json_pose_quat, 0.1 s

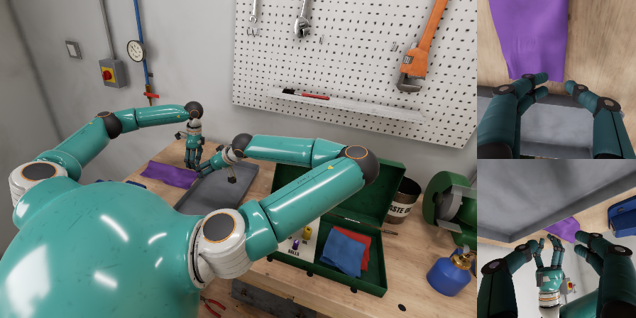R 442 -36 129, 31 60 -74, -84 54 9, 54, tips 0 -36 146, 12 35 147, -12 35 147. L 551 77 57, -5 0 -100, 100 -2 -5, 24, tips 0 21 145, 12 -20 146, -12 -20 146. Base. Camera -231 -333 665, 80 23 -55, 30 -95 5
{"right": {"position": [0.442, -0.036, 0.129], "rotation": [0.295, -0.432, 0.826, 0.209], "gripper": 0.054, "thumb": [0.000, -0.036, 0.146], "index": [0.012, 0.035, 0.147], "middle": [-0.012, 0.035, 0.147]}, "left": {"position": [0.551, 0.077, 0.057], "rotation": [0.017, -0.713, -0.701, 0.018], "gripper": 0.024, "thumb": [0.000, 0.021, 0.145], "index": [0.012, -0.020, 0.146], "middle": [-0.012, -0.020, 0.146]}, "base": [0.000, 0.000, 0.000]}

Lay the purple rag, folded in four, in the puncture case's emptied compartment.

{"right": {"rotation": [0.294, -0.432, 0.827, 0.209], "gripper": 0.055}, "left": {"position": [0.551, 0.077, 0.055], "rotation": [0.017, -0.713, -0.700, 0.018], "thumb": [0.000, 0.022, 0.145], "index": [0.012, -0.020, 0.147], "middle": [-0.012, -0.020, 0.147]}}
